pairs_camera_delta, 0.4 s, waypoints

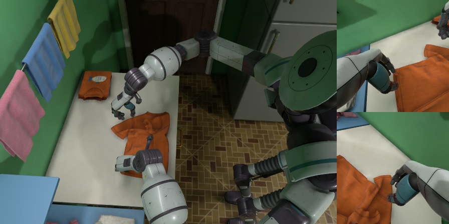R -218 16 1311, 18 56 81, -98 19 9, 33, tips 22 32 153, 30 85 155, 6 85 154. L -170 254 1164, 9 38 92, 100 -6 -7, 32, tips 22 -31 153, 30 -84 154, 6 -84 154. Base. Camera 1963, 1 -59 -81

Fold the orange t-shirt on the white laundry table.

R: position x=-60 y=+42 z=+30 rotation rx=-0.6 ry=-5.5 rz=+9.7 grip=-1 thumb thumb_x=+0 thumb_y=+0 thumb_z=+0 middle middle_x=+0 middle_y=+0 middle_z=+0 | L: position x=-41 y=+9 z=+39 rotation rx=-11.4 ry=-0.1 rz=+9.8 grip=-1 thumb thumb_x=+0 thumb_y=+0 thumb_z=-1 middle middle_x=+0 middle_y=-1 middle_z=+0 | base forward=+0 left=+0 turn_left=+0.0
